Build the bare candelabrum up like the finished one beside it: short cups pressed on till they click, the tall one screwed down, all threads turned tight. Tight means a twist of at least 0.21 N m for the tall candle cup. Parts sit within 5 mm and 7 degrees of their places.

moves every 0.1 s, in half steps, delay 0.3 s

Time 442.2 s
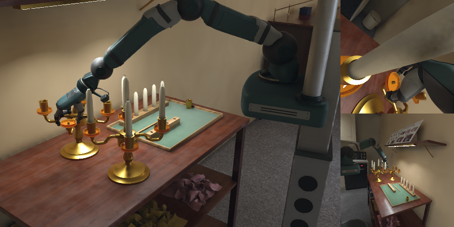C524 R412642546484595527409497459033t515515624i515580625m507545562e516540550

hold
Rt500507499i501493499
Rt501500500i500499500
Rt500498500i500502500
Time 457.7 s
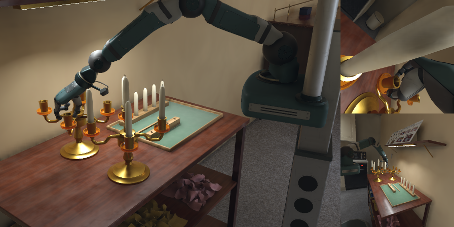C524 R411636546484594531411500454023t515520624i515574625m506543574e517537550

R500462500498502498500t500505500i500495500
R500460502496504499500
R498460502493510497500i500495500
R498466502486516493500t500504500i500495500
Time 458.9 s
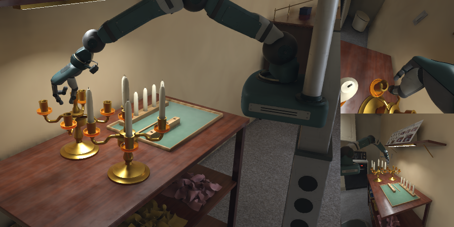C524 R411622546501600510401502485007t516531624i516561626m506544574e519534551

R498522502487522495500t500501499i500497499
R500520502491514496500t501505498i501493498m500500499
R500516502496508499500t500502499i500498499m501500500
R500512502t501506499i501495498m500500498
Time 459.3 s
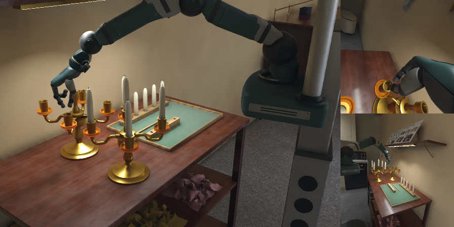C524 R411626546507600495400508505000t515535624i516557626m506544574e517538552

R500508502t501509498i502492497m500500497
Rt501510497i502491497
Rt500505498i500495498m500500497
Rt499497502i498505502m500500503
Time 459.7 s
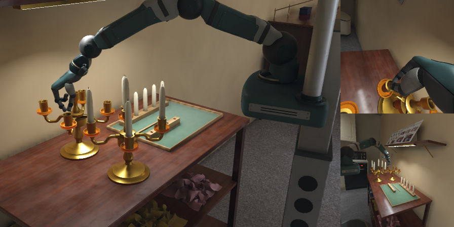C524 R411629546508599492401509510000t516539623i517552624m506544573e516540552

Rt500496502i499506502
R500502500t500497501
R500508500t500499500i500502500
R502512502
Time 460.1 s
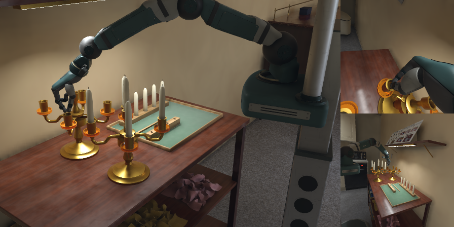C524 R411630546508599492401509510000t515538624i516555625m506543573e516540552

R502514502
R503516504
R503520504
R503524505i499501501
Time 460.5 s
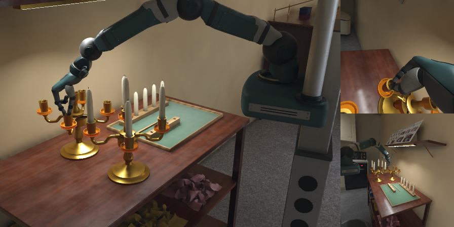C524 R411631546507599492401508510000t515537624i516556625m506544574e516540552

R505530505499502496500
R505532505i499503501
R507536507i499505502
R507536507i498508502
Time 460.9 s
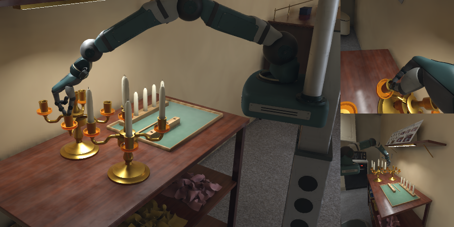C524 R410632547506599491401507511000t515537624i517553624m506544574e516541552

R510536508i498509503
R510536508i497511503
Ri497512504
Ri497515504
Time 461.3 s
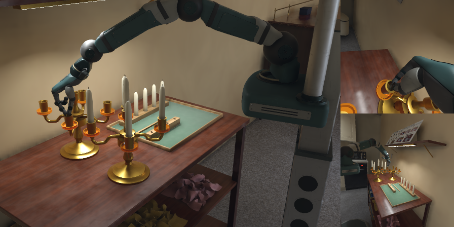C524 R410632546506599491401507511000t515537624i517550623m506544574e516541552

R503524505i497516504
R503518504t498498500i497518504
R503510504t497497501i496519505
R500504502t497496501i496520504
R500498500502498498500i497520503
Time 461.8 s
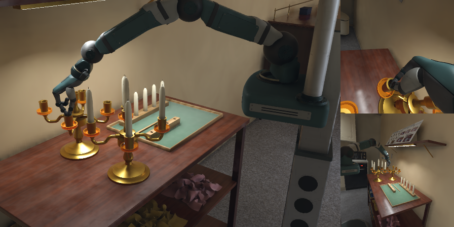C524 R411633547507599491401507511000t517539624i517550624m506544574e516541553

R498494498i496521503
R498490498t497492502
R500486500t497490503i497517501
R498486500t500498501i498513500
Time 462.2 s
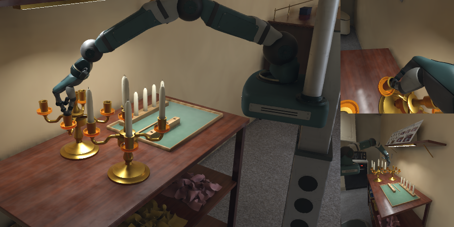C524 R411632546508599492401509510000t516543623i516557627m506544574e516540552

Rt501502500i499507499
Ri501493498
Ri501490498
Ri501493498
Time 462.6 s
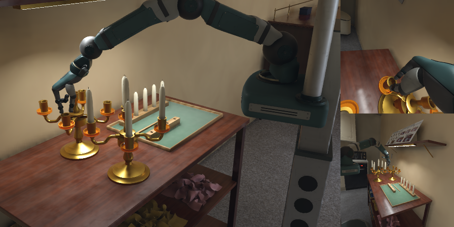C524 R411629546508599492401509510008t513534625i514570629m506544574e516539552

Ri500499499
Ri500502500
hold
hold
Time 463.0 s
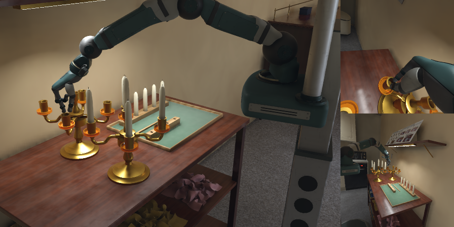C524 R411629546508599492401509510000t514537625i516557627m506544574e516539552

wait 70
R494504499
R488508500
R490514500i499505500
R496514501i499505500
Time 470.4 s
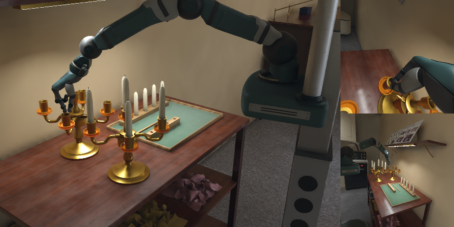C524 R410630546508599492401509510000t515537625i516554626m506544574e516540552

R500508500i500503500
R502508502i500504500
R504508501i499507500
R508506500
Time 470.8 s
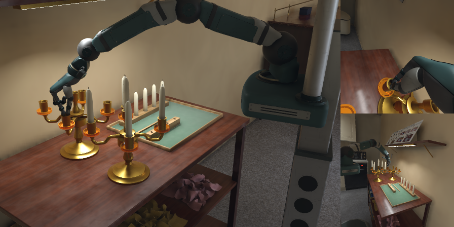C524 R409631546508599492401509510000t515537625i516553626m506544574e515543552

R508506500t500499500i499505500
R508506500i500501499
R506504501t500496500
R504500499t500495501
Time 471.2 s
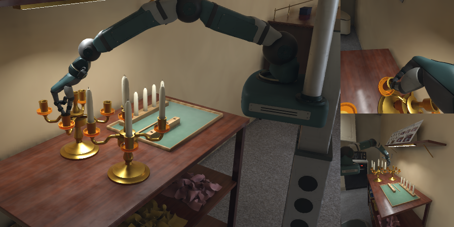C524 R410631546508599492401509510000t515540624i516557626m506544574e515542552

R502492500t500494501
R500484500i500500501
R500486500t500500501
Rt500501500
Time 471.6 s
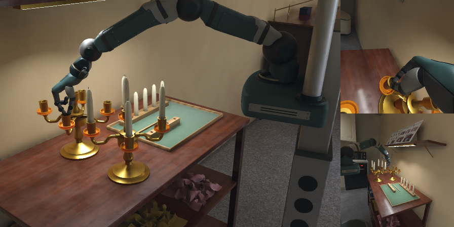C524 R411631546508599492401509510000t515537624i516557625m506544574e516540552

Rt500502500i500499500
hold
Rt500495500i499505500
R500500502498502500500t500482500i499517500
R498500502498504498500t500482500i499518500
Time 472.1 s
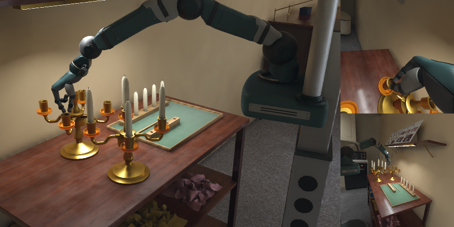C524 R411629546508599492401509510000t515537625i516557626m506544574e516540552

R498500500498504498500
R496500501496506499500
R496500501496508499500
R496502501495508497500
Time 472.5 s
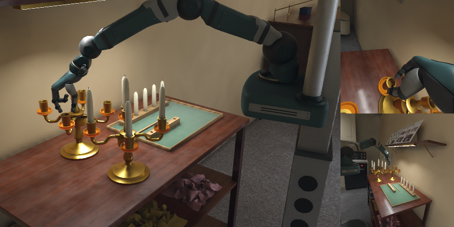C524 R410629546509599491401510512022t515521625i515572626m506544574e516540552

R496502501495508497500
R496502501496508499500
R496500501496506499500
R498498500496506499500
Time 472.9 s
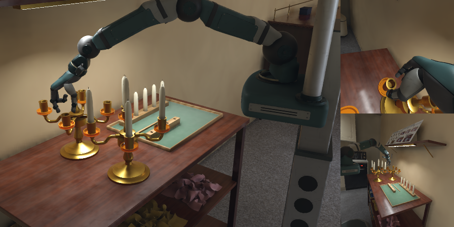C524 R410630546510599487402512517026t515518624i515575626m506544574e516541553

hold
R500500502
R500500502500502500500
R500502500
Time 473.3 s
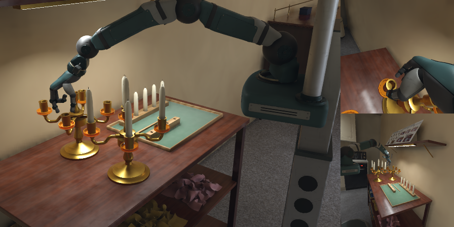C524 R409630546510598484403513521026t515518625i515575626m506544574e515542553

R500508500500500500500
R500516500
R500522500
R500522500
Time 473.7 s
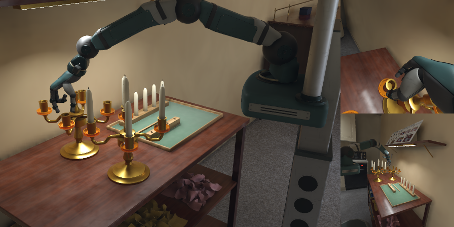C524 R409630546510598483403513522026t515518625i515575626m506544574e515543553

R500516500
R500512500
hold
hold
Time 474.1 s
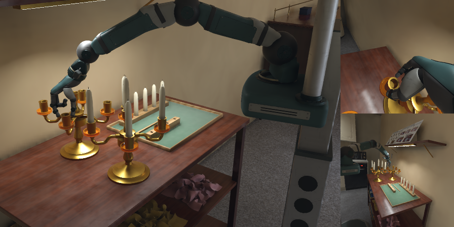C524 R409634546510598483403513522026t515518625i515575626m506544574e514545553

Rt500506500i500493500
hold
Rt500506500i500493500
Rt500500499i500493500
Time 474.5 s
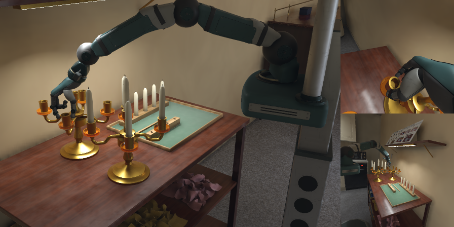C524 R409635546510598483403513522026t515518625i515575626m506544574e514546553

Rt500499500i500493500
Rt500503500i500496499
Rt500510499i501493498m500500499
Rt501515497i502489496m500500497
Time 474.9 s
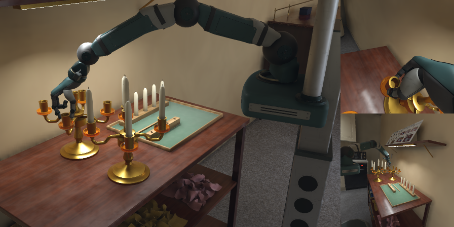C524 R409635546510598483403513522019t515522624i515567626m506544574e514546553

Rt501516496i502487496
R504500501t501516496i502486496m500500497
R508500500m500500497
R510500500m500500497
R510500500t501514497m500500497
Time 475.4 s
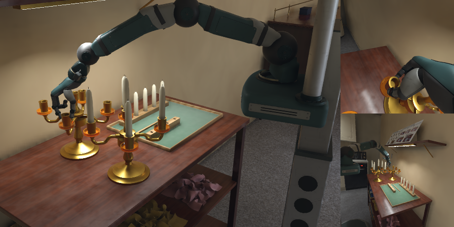C524 R409635546510598483403513522016t515523624i515565625m506544572e514546553

R508500500
Rt501511498i501489497m500500498
Rt501504499i501496499m500500501
Rt500499500i500501500
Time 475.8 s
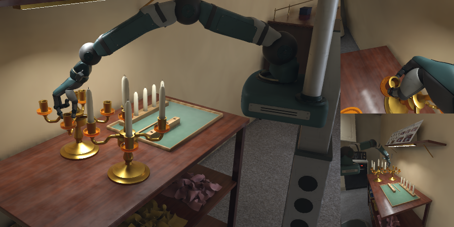C524 R411635546509598483403513522016t515524624i515566626m507544568e515543553

Rt500497500i500503500
Rt501495500i500505500
Rt501494500i500508500m500500502
Rt501498500i500505500
Rt500501500m500500504
Rm500500504
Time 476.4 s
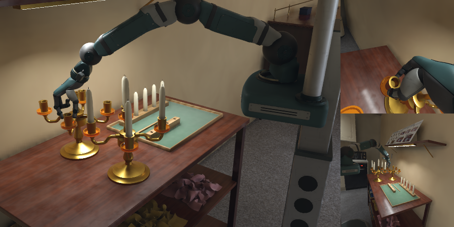C524 R411635546510598483403513522022t515520624i515570626m507544569e515543553

hold
hold
R502480498
R502460498
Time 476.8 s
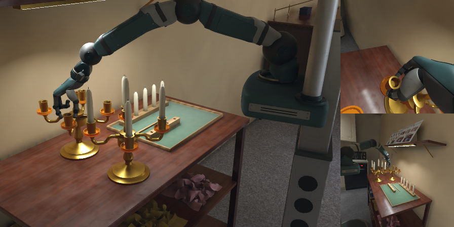C524 R411635546510598483403513522025t515519624i515574626m507544573e515543553

R502450502i500499500
R501448514502498502500
R498448549507494507500
R499450586512492510500t500498500i500501500
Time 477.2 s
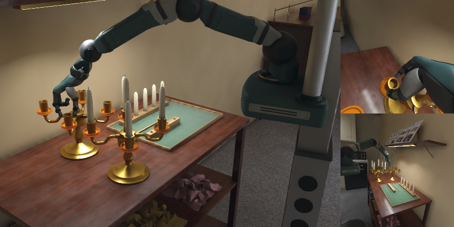C524 R411630546510598483403513522024t515520624i515574626m507544574e516539553

R500464612517492511500
R497480617517492511500
R498504592514494509500
R498518560509496506500
